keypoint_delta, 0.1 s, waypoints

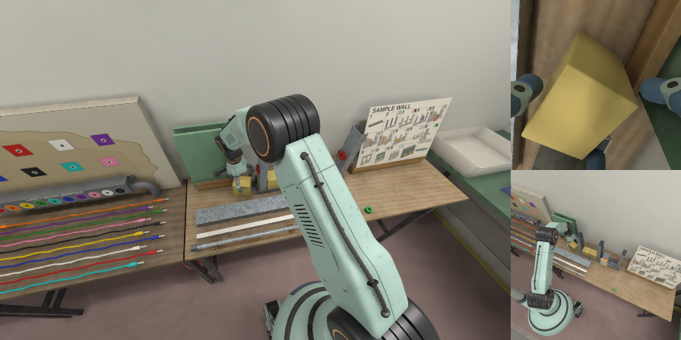R -67 672 506, 11 99 7, 1 -7 100, 86, tips 0 -56 147, 42 24 147, -41 24 146. Base. Head -12 50. Camera 759, 0 77 64, 100 0 0

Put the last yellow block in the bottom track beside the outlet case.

R501501500497499507499500493t500499500i495497500m505497500 B500500500 E503500
